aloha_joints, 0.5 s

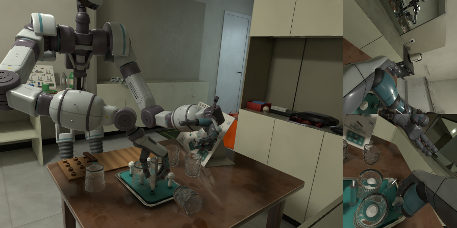R joints 78 23 -85 84 59 -46 10, 725 107 100, 1 -2 -100, 58 82 -1, 20, tips 22 37 153, 34 76 155, 9 77 155. L joints 36 17 10 83 82 -73 42, 772 240 271, 1 -100 1, -92 -1 38, 102, tips 22 3 153, 33 -119 155, 9 -119 154. Torso joints 537. Base. Camera 1494 -330 572, -81 53 -24, 53 85 7
[0.631, 0.304, 0.173, 1.445, 1.438, -1.268, 0.739, 0.86, 0.022, 0.003, 0.153, 0.033, -0.119, 0.155, 0.009, -0.119, 0.154, 1.353, 0.396, -1.485, 1.463, 1.037, -0.809, 0.171, 0.16, 0.022, 0.037, 0.153, 0.034, 0.076, 0.155, 0.009, 0.077, 0.155, 0.537, 0.000, 0.000, 0.000]

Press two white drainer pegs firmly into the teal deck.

[0.632, 0.304, 0.173, 1.446, 1.438, -1.267, 0.740, 0.86, 0.022, 0.004, 0.153, 0.033, -0.119, 0.155, 0.009, -0.119, 0.154, 1.354, 0.401, -1.481, 1.465, 1.046, -0.806, 0.164, 0.04, 0.024, 0.056, 0.147, 0.032, 0.065, 0.151, 0.008, 0.067, 0.150, 0.537, 0.000, 0.000, 0.000]
